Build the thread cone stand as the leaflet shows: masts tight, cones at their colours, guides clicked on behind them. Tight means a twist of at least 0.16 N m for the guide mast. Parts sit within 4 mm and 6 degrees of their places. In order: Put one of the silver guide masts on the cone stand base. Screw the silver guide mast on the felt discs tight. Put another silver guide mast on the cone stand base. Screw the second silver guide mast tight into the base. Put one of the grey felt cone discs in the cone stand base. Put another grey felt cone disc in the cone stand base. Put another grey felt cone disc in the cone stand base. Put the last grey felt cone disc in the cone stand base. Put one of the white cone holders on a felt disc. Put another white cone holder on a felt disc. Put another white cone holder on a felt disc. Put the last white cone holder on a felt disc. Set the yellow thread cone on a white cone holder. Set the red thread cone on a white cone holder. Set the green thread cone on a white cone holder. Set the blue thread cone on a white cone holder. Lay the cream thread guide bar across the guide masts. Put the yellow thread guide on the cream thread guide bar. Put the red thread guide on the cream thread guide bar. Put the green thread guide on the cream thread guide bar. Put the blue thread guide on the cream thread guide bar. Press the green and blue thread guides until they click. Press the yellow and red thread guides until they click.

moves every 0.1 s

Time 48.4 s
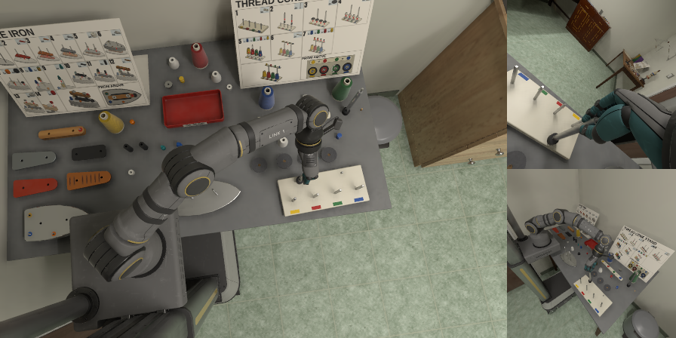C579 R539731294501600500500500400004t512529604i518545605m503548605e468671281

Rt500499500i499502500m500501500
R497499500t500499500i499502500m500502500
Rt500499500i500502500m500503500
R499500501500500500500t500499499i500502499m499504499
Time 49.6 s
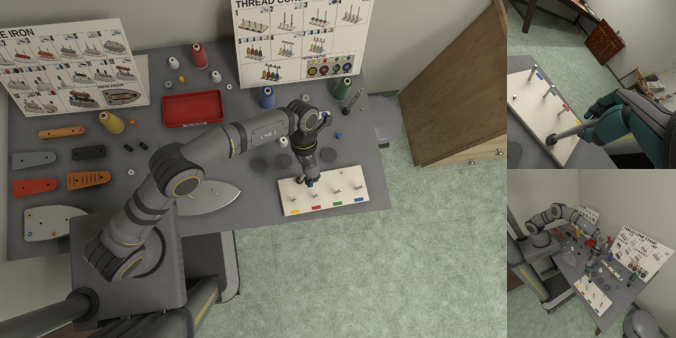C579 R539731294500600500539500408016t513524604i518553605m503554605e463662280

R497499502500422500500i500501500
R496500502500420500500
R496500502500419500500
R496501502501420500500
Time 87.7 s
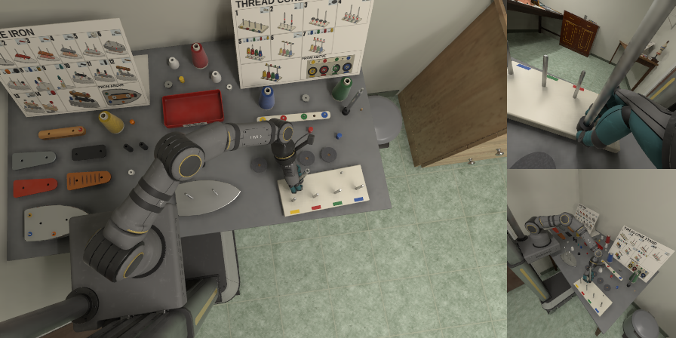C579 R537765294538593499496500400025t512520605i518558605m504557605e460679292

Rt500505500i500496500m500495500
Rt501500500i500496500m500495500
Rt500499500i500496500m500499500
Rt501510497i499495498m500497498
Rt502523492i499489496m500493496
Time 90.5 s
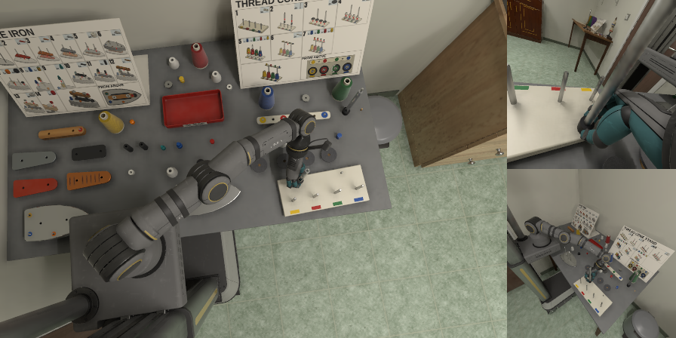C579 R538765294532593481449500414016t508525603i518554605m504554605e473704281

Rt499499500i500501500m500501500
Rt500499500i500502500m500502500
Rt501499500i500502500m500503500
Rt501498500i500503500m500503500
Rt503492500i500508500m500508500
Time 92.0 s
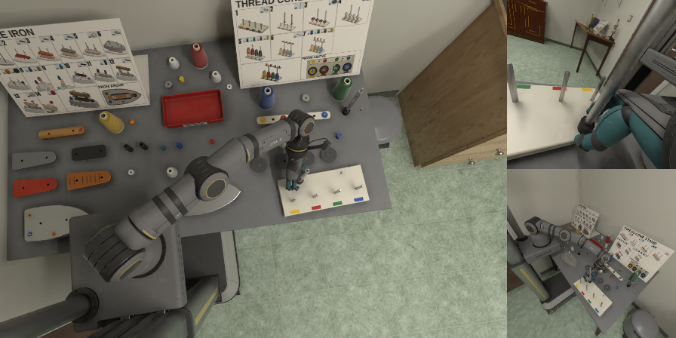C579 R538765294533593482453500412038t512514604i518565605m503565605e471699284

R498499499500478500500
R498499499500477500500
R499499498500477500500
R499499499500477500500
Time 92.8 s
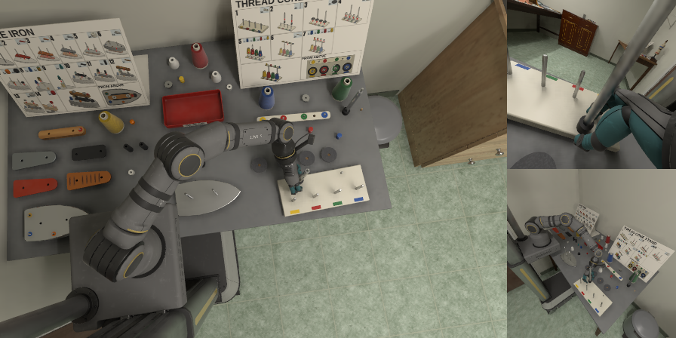C579 R537765294537593499496500400038t512514604i518565605m503565605e460679292

Rt500503500i500497500m500497500
R500500500t500505500i500495500m500495500
Ri500495500m500495500
Rt500504500i500495500m500495500
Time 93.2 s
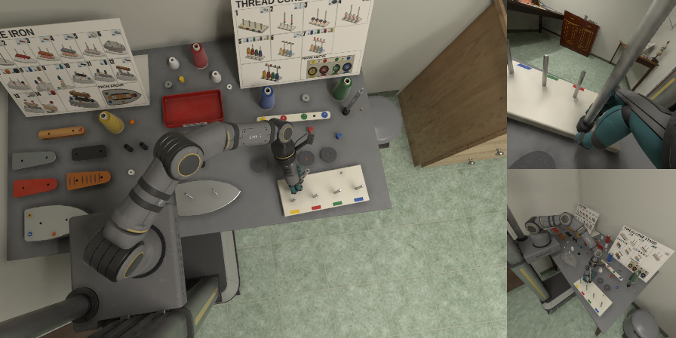C579 R537765294537593499497500400031t512517604i518561605m503561605e459679292

Rt500504500i500495500m500495500
Rt500504500i500495500m500495500
Rt500504500i500495500m500495500
Rt500504500i500495500m500495500
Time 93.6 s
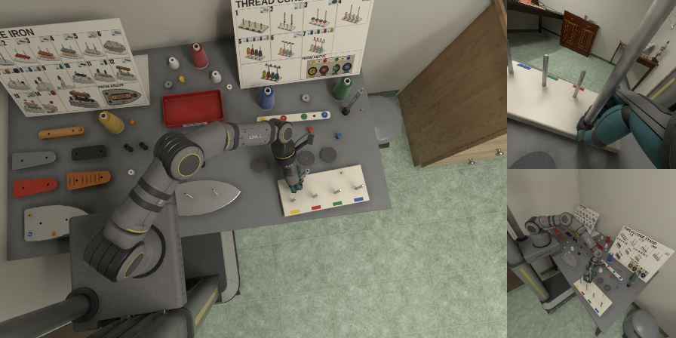C579 R537765294537593499497500400022t513521605i518556606m503555605e460679292

Rt500499500i500500499m500495500
Rt501505499i500495499m500498499
Rt502518494i499488496m500495497
Rt503529489i499481493m500492495
Rt502523492i499485495m500493497
Ri499484494m501492497
Rt502523492
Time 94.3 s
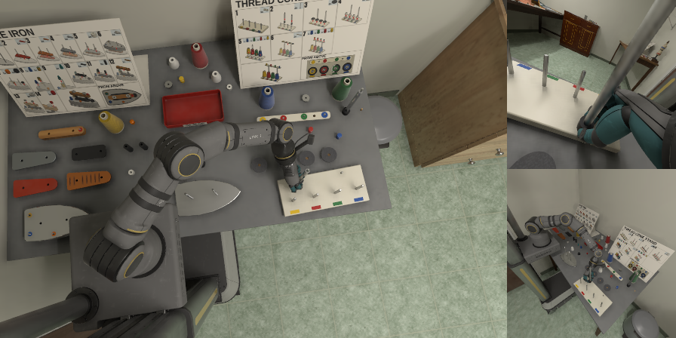C579 R537765294537593499497500400017t513523604i517554605m503553605e460679292

R500499500500504500500t502524491i499483494
R500499501500511500500t502525491
R500499501500517500500i500482493m500491496
R499500501500521500500t503526490
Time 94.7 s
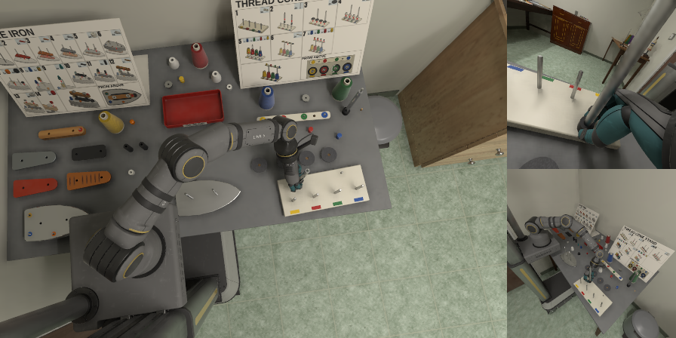C579 R538765294537593494485500401017t511523604i518553605m503553605e461682291

R499500502500522500500t505526490
R500500502500523500500t506527490i498482493m501490496
R500500502500523500500t507528488i498481492
R500500502500523500500t508529487i498480491m501489495
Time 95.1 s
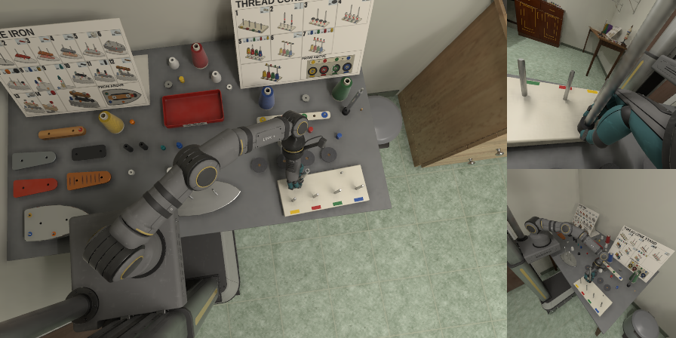C579 R538765294534593485461500408016t508525603i520553605m504554606e467692288

R499500501500519500500i497479491m500488495
Rt510528488m500486494
Rt512527489
R498500500500502500500
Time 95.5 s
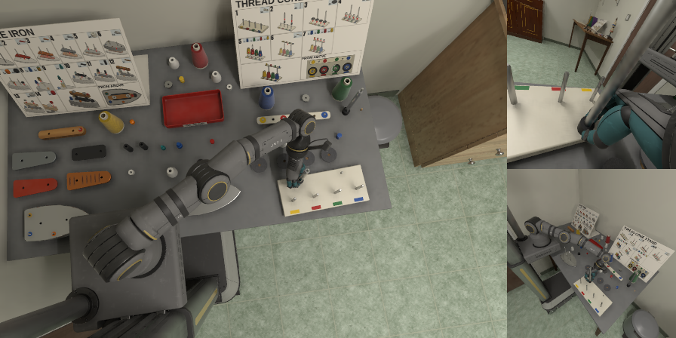C579 R538765294532593481449500414016t506525603i515554605m504553605e473703282

Rt514529487m500488494
hold
R500500500500500500500
hold
Rt515530487m501489495
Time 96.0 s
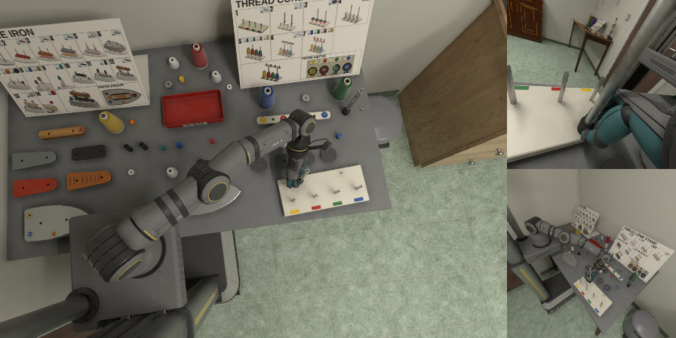C579 R538765294532593481449500414016t507524603i515554605m503553605e473704282

hold
R500500500500500500500
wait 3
Rt514529488
Rt508514496i501490497m500495498
Rt500499500i500501500m500500501
Rm500501500
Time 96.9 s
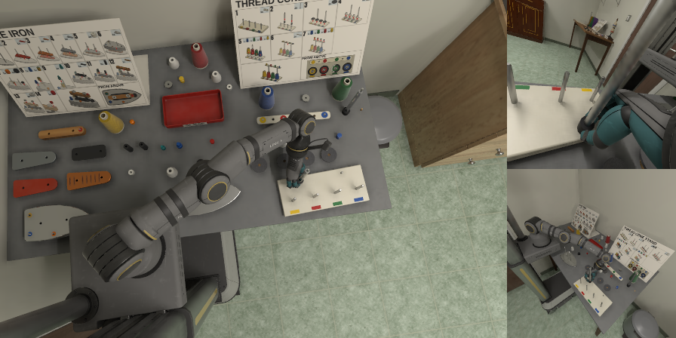C579 R538765294532593481450500414019t507523603i515556606m503554606e473704282

Rt500498500i499501500m500501500
Rt501498500i499501500m500502499
Rt501497500i499503500m500503500
Rt504492500i501509499m500510499
Rt504492501i502510500
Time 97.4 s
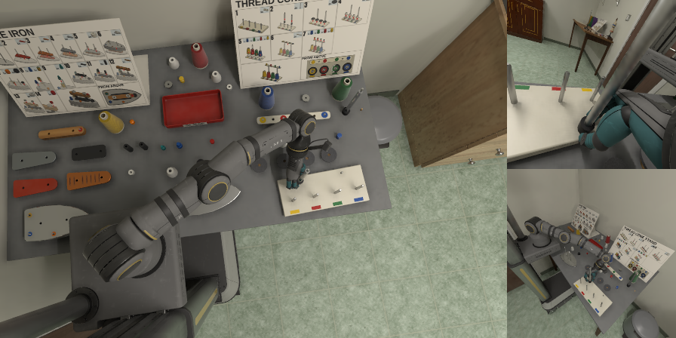C579 R538765294532593481449500414031t509517604i515562605m503561605e473704281

Rt504494501i503506500m501507500
hold
hold
Rt501500500
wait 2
R499484501500501500500
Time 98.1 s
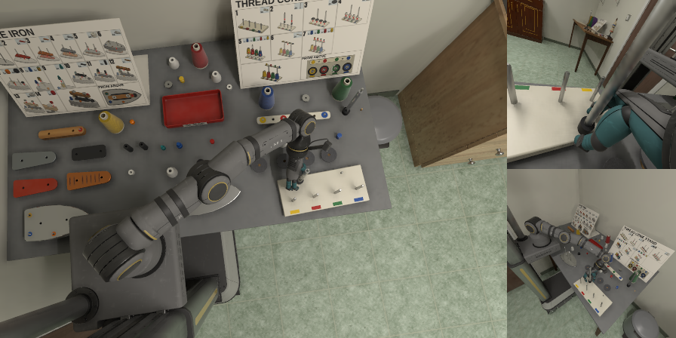C579 R538765294532593481449500414040t512513604i517566606m504565605e473704281

R498467501
R498447501
R498436501
R499428500
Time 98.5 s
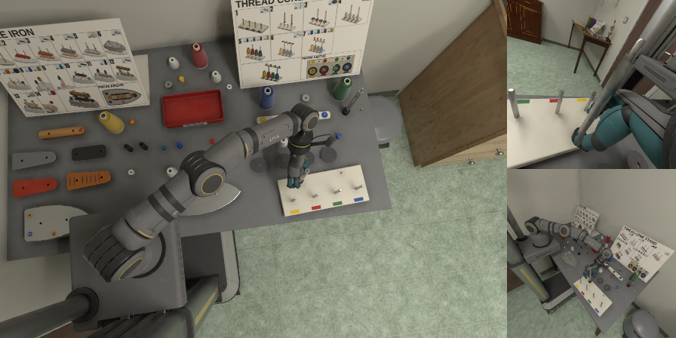C579 R538752294532593481449500414040t512513604i517566606m504565605e471691285

R499425500
R499424500
R498426500499499500500
R497432501499494500500
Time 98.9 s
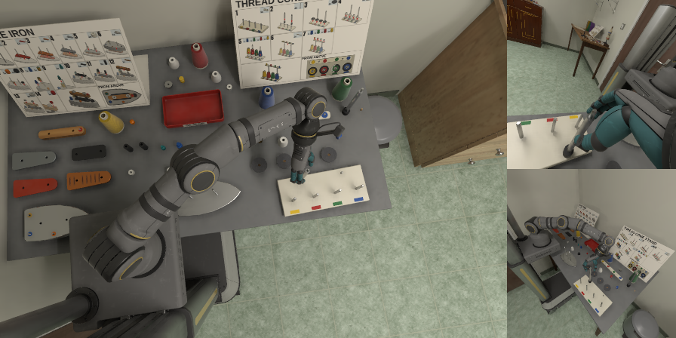C579 R537728294532593481449500414040t512513604i517566606m504565605e468678284

R495442503499487500500
R490456507500481500500
R485471512500477500500
R481485517500476500500
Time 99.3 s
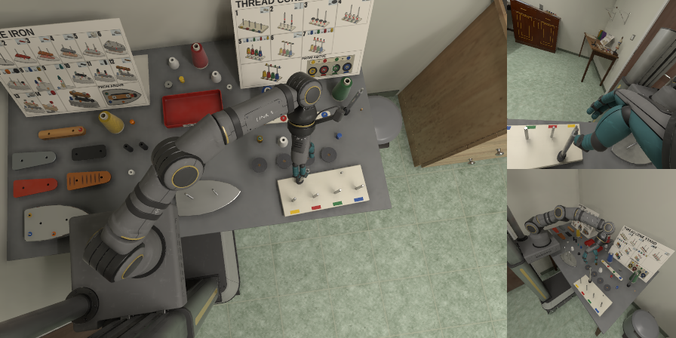C579 R535712296535593487464500407040t512513604i517566606m504565605e460665285

R480495522500475500500
R481503527500475500500
R484508530500475500500
R488511533500475500500
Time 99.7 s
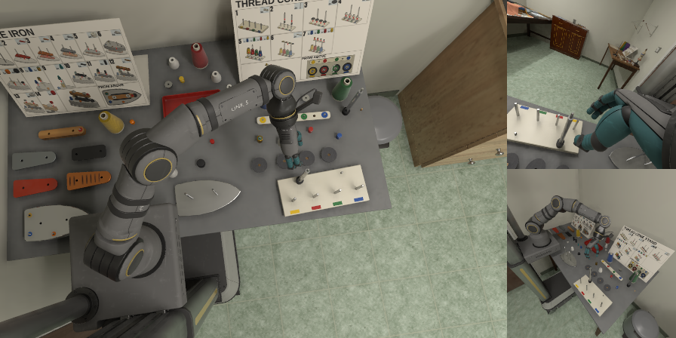C579 R529712304537593497491500400040t512513604i517566606m504565605e449656286

R492513534500475500500
R498513536500475500500
R504512537500474500500
R510509536500474500500
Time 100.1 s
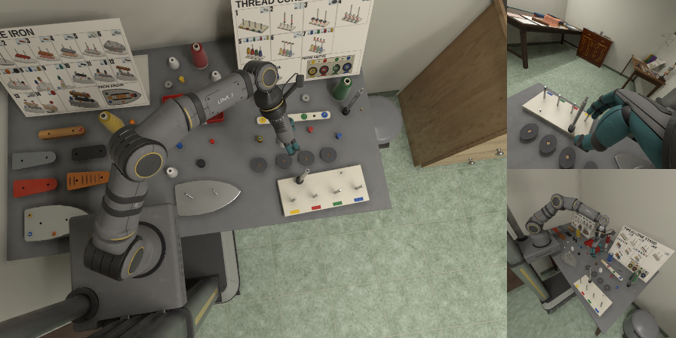C579 R528716315536593507519500402040t512513604i517566606m504565605e445656288

R515506535500474500500
R520503533500475499500
R523501532501475499500
R526498528500475499500
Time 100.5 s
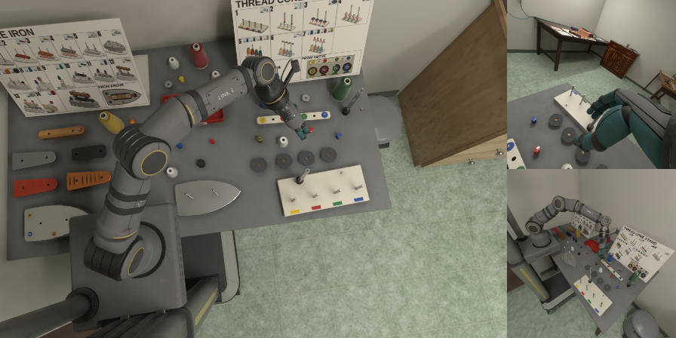C579 R533718327533593517546500411040t512513604i517566606m504565605e447658289

R527496525501475500500
R525495520500475500500
R522495515501476500500
R515496509501483499500
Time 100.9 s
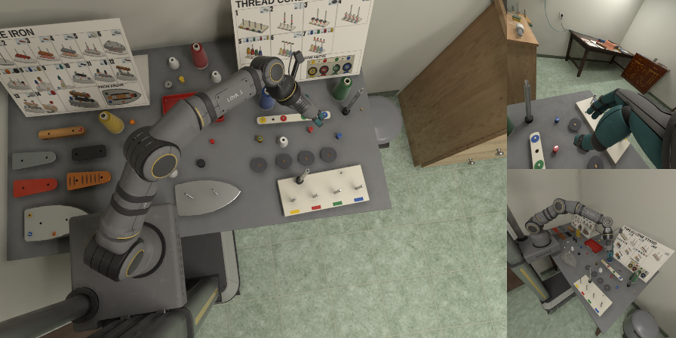C579 R541717334527593525568500427040t512513604i517566606m504565605e451660288

hold
hold
R500499500500499500500
hold
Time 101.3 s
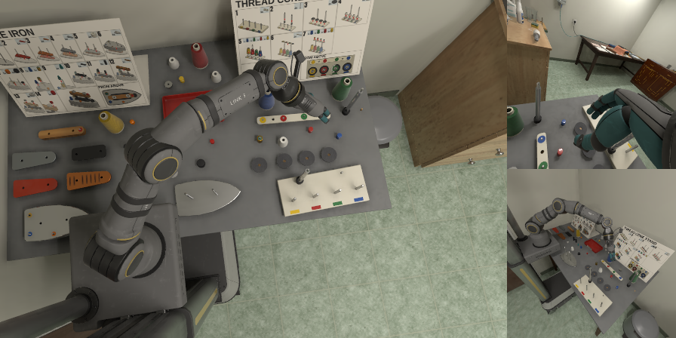C579 R543716335525593528574500433040t512513604i517566606m504565605e452659287

hold
hold
B499497500
B496491500
B493485500
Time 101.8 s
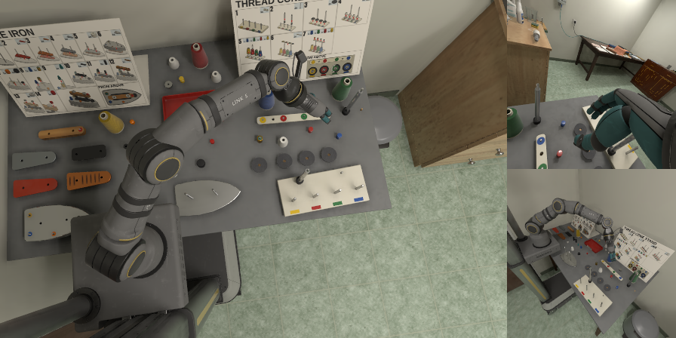C579 R544716335525593528574500433040t512513604i517566606m504565605e453659286

B494488500
R501500500 B497490500
B499482500
B499467500
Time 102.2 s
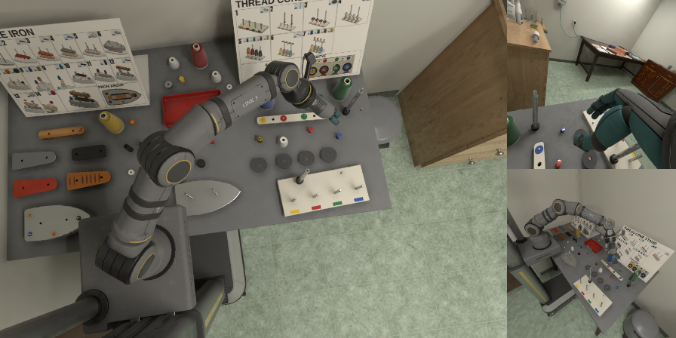C579 R549715334526593528574500433040t512513604i517566606m504565605e460659286

B499454500
B498448500
B498449500
B499458500
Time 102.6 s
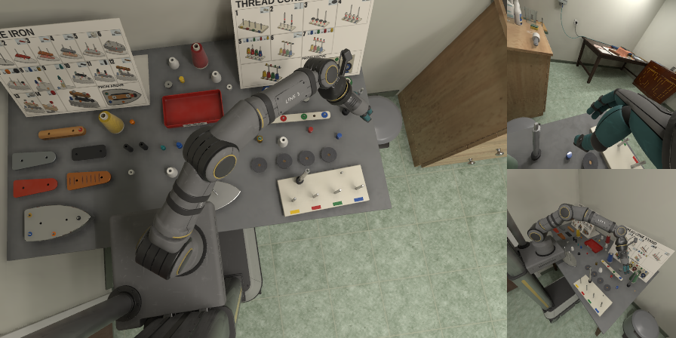C579 R573716337525593528574500433040t512513604i517566606m504565605e479659288

B500472500
hold
hold
hold
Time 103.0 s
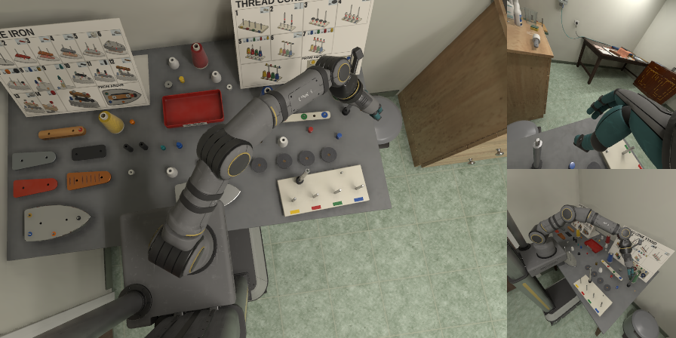C579 R577716338525593528574500433040t512513604i517566606m504565605e486659289

hold
hold
hold
hold
R497501508500494500500
